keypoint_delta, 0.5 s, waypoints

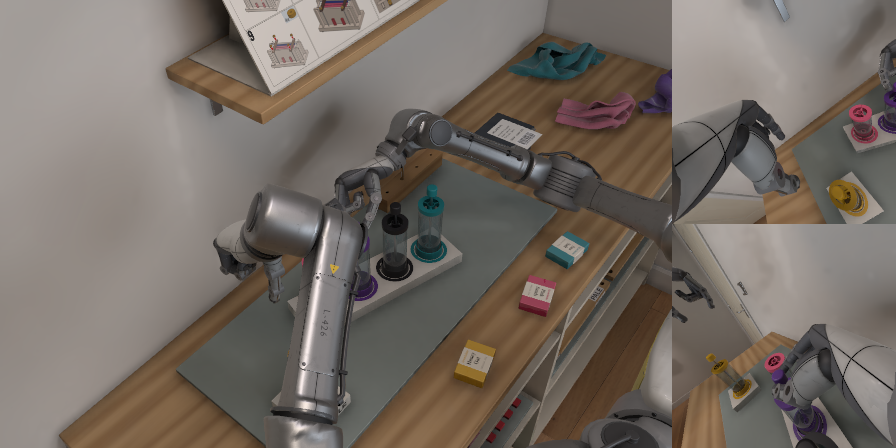R -18 873 903, -8 54 -84, -99 1 10, 10, tips 16 32 134, 17 67 136, 7 49 68, -11 46 60. L -163 741 657, 0 100 0, 71 0 -70, 41, tips 12 -12 134, 16 -90 136, 7 -47 80, -11 -43 71. Base. Camera 1084, -4 69 72, 100 6 0

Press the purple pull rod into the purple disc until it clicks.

R502479501511503500488503502t499492500i500510499m500499505r500499505 L502499499502500497495499503t500500500i499500500m499500499r500500500 B500500500
